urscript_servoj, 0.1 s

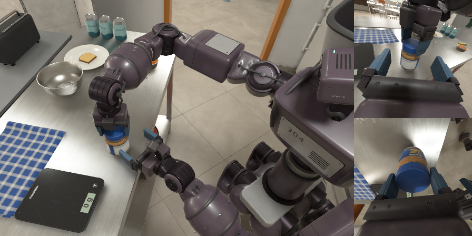R joints 75 88 -47 102 -85 93 158, 642 -408 115, 0 0 -100, -83 56 0, 72. L joints 77 7 -50 88 -143 21 12, 615 -310 129, 29 -96 -1, -96 -29 0, 94. Torso joints 156. Camera 772 89 741, -40 -52 -76, -82 57 5
servoj([1.3113, 1.5305, -0.8149, 1.7735, -1.4894, 1.6157, 2.7529]) # right
rq_move(59) # right
servoj([1.3391, 0.1274, -0.8735, 1.5294, -2.4988, 0.3712, 0.2062]) # left
rq_move(0) # left
set_torso([0.156])

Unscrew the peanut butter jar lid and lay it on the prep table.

servoj([1.3036, 1.5277, -0.8165, 1.7816, -1.4930, 1.6070, 2.7613]) # right
rq_move(85) # right
servoj([1.3366, 0.1280, -0.8730, 1.5316, -2.4999, 0.3717, 0.2065]) # left
